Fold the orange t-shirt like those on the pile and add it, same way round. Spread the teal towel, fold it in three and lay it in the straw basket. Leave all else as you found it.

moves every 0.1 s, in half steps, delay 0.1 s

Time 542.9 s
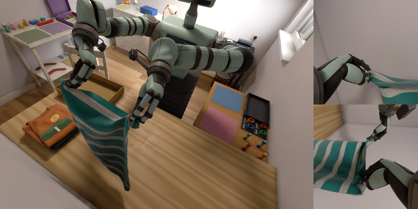C548 R453568324449563442563482425001t513535603i516549605m503548604e453575432 L497568300454566440473554580000t516463603i521451605m503454604e583562368

R479518470483508514500 L479518470484504512500e473526498
R481518472484508512500i500483493 L481516469485504514500e473524501
R482516474486508511500 L482516474487502513500
R484514477487506513500 L484514479487502510500
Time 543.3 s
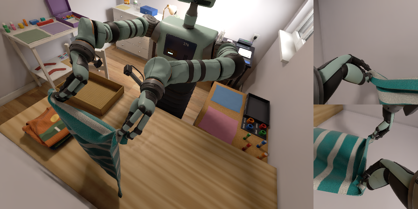C548 R448573316439550438560478423001t512535603i514549605m503548604e455579429 L492573293447554435470559574000t516463603i522451605m503454604e578567367

R489510486490504510500 L491508485491502507500m501506498
R494504492494504505500i503483493m501495498 L495504491494502505500
R499500498 L499500498
R502498503498500501500 L502498503498500501500t500479489
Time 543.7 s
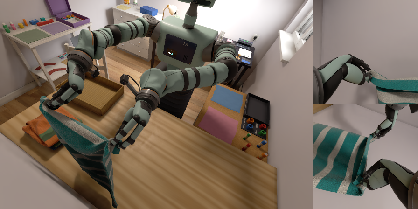C548 R445575312435543437559477423001t511535603i513549605m503548604e458581427 L489575289443548433468562571000t516463603i522451605m504454604e574572367

R502496506498500501500t505523489 Lm500507497
hold
hold
hold
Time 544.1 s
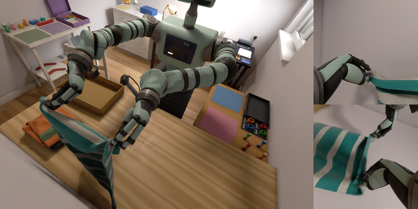C548 R445575312435542437559477423001t511535603i514549605m504548604e458581427 L489575289443547433467562571000t516463603i522451605m504454604e574572367

Ri503482493
hold
hold
Rt505524488
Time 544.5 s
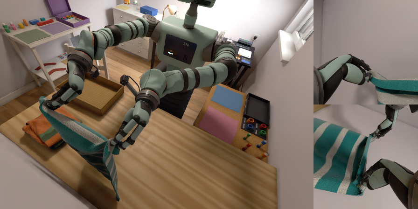C548 R445575312435542437559477423001t511535604i514549605m504548604e458581427 L489575289443547433467562571000t516463603i522451605m504455604e574572367

hold
hold
hold
hold
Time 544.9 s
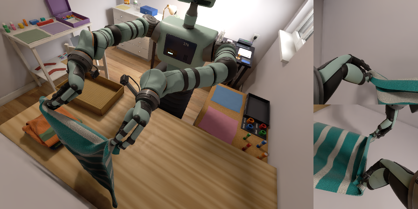C548 R445575312435542437559477423001t511535604i514549605m504548604e458581427 L489575289443547433467562571000t516463603i522451605m504455604e574572367

hold
Rm500495497
hold
hold
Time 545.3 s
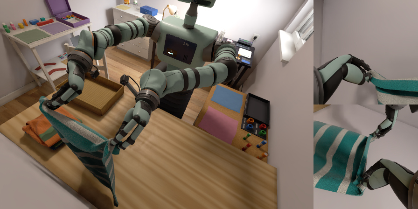C548 R445575312435542437559477423001t511535604i514549605m504548604e458581427 L489575289443547433467562571000t516463603i522451605m504455604e574572367

Rm500495498
hold
hold
hold
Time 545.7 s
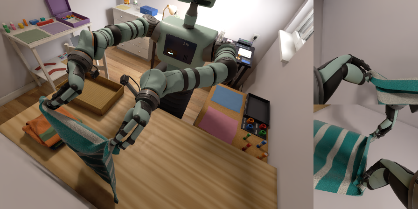C548 R445575312435542437559477423001t511534604i514549605m503547604e458581427 L489575289443547433467562571000t516463603i522451605m504455604e574572367

hold
hold
hold
hold
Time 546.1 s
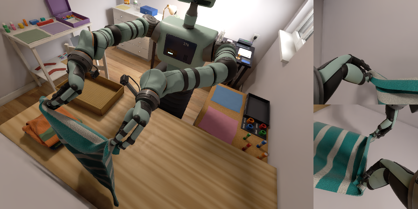C548 R445575312435542437559477423001t511534604i514549605m503547604e458581427 L489575289443547433467562571000t516463603i522451605m504455604e574572367

R502512503502500499500 L502510503
R504528505 L502526503
R503542508502498496500 L502542506502500499500
R503550508504498495500 L503552508503500498500
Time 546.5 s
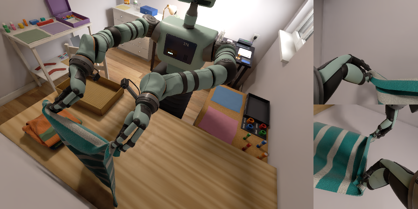C548 R446579312435543437559477423001t511534604i514549605m503547604e457583427 L489579289443547433468562571000t516463603i522451605m504455604e574574367

R505552509505498496500 L505554509505500496500e499520496
R507550512506496495500 L506550511505500496500
R509546518508494494500 L509544515506498495500
R511540524509494493500e483514514 L513540523508496491500
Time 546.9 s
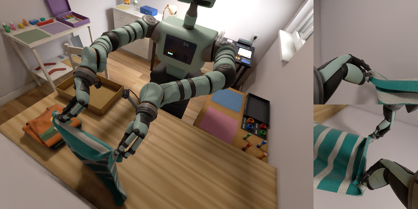C548 R446592314439549438560478423001t511534604i514549605m503547604e454590429 L490592290445551434469561573000t516463603i522451605m504455604e575578365

R513538530511494491500i503482492 L516538531510498490500
R518536536512492493500 L520538535508498491500
R523538543514492492500 L522536541508496491500
R523536546513492490500 L523534546511496491500e518504494
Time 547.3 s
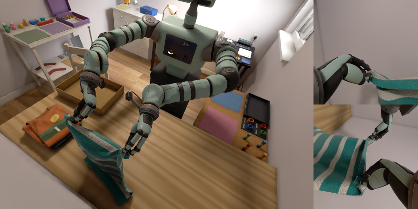C548 R450601320445557439563481425001t512535604i515549605m503547604e449594434 L493601297450559437472558576000t516463603i522451605m504455604e579581364

R525534549511492491500 L524534547511498491500e518502494
R526532550512492493500 L525532549508498491500e521506494
R525532552512492493500 L526532550508498491500e516506495
R525532552512492493500 L528532552510496490500e519510495
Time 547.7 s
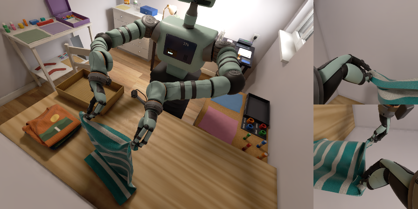C548 R455610331452566442566484427001t512535604i515549605m503547604e442599440 L499610307456567440474554580000t516463603i522451605m504455604e585582362

R526532550513492490500 L526534550510496490500e514528495
R526536546513492490500 L524536547510496490500e518550494
R523532543512494493500 L523532543509498493500e515548496
R522536541512494493500 L522538541509498493500e516550498
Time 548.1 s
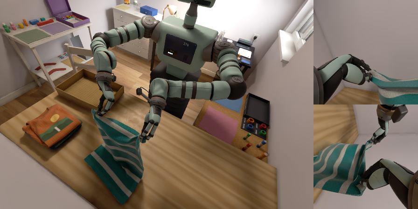C548 R461618341460573445570486430001t512535604i515549605m503547604e437602447 L504618318462574444476550583000t516463603i522451605m504455604e589588361

R523534540512494493500 L522536538509498493500e513554500
R522536541511494494500 L521538540509500493500e508566504
R521534540511494494500 L521536540509500493500e511570507
R521536540511494494500 L522536541508500491500e507574512
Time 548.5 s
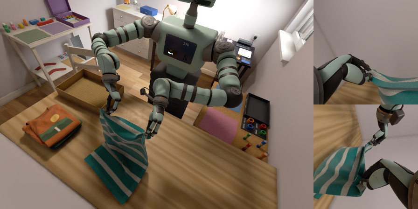C548 R465627350466580450572488432001t512535604i515549605m503547604e434605452 L509627327467580450478545586000t516463603i522451605m504455604e593600361

R522536541511494494500 L522536541508500491500e507568515
R522534541511494494500 L521536540509498493500e504562518
R522536541511494494500 L521536540509498493500e503568523
R522538538512494493500 L522536541508500491500e504572528
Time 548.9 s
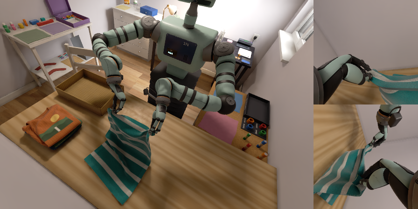C548 R470636359471585455575490434001t512535604i515549605m503547604e432608457 L514636336472585456480540589000t516463603i522451605m504455604e595615364

R522534538512494493500 L521536540508500491500e503566530
R522536541511494494500 L521538540509498493500e500568536
R521536540511494494500 L521536540509498493500e500572543
R521536540511494494500 L521536540509500493500e501572550
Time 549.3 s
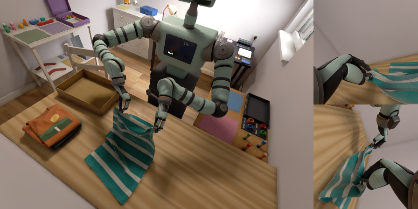C548 R475645368477590462577492437001t512535604i515549605m503547604e431611461 L519645345478590462482535592000t516463603i522451605m504455604e596631371

R523534540511494494500 L522536541508500491500e502562549
R523536540511494494500 L522538541508500491500e504554548
R521536540511496494500 L522536538509502493500e507548545
R521536540511498494500 L522536538509504493500
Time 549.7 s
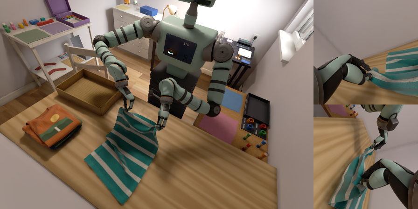C548 R480654377483593468579494440001t513535604i515549605m503547604e431614465 L523654354483593469484529594000t516463603i522452605m504455604e596646382

R523536540512500496500 L522536541509504493500
R523534540512498496500 L522536541511504494500
R523536540511498494500 L523536540511506494500
R523536540509498495500 L522536538508506494500
